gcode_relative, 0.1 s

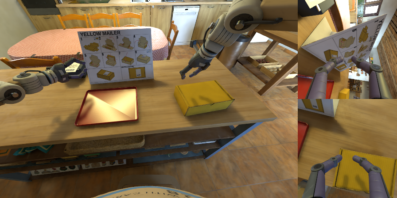R 545 -186 154, 35 13 -93, 35 -94 0, 26, tips 0 -22 146, 0 21 147. L 640 356 145, 85 -49 -21, 18 -11 98, 19, tips 0 18 146, 0 -18 147. Base. Head 0 48. Camera 104 1 481, 67 0 -75, 0 -100 0

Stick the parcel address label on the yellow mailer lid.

T1 G91 G1 X-0.7 Y-0.8 Z0.2 A0.0 B0.0 C0.0 S26.3
T2 G91 G1 X-0.7 Y-0.7 Z0.7 A0.0 B0.0 C0.0 S19.1
M100 (base) -1.3 28.7 -0.6
